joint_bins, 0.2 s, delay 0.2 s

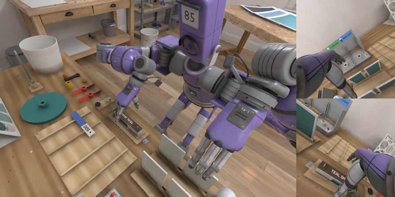R joints 129 44 -72 137 -114 103 -94, 456 -96 87, 2 0 -100, 100 -1 2, 72, tips 15 -12 123, 15 105 124, 6 43 77, -10 40 66. L joints 155 55 -67 101 88 -106 44, 499 249 299, 0 0 -100, -100 0 0, 96, tips 15 12 123, 21 -106 124, 4 -106 125, -13 -107 122. Torso joints 252. Base. Camera 741 256 632, -54 -46 -71, -69 72 7

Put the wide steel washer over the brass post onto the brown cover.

127 135 129 131 129 128 127 155 128 135 130 128 115 129 128 128 128 128 128 128 128 128 128 128 128 128 128 255 128 128 128 128 128 128 128 128 128 128 128 128 128 128 128 128
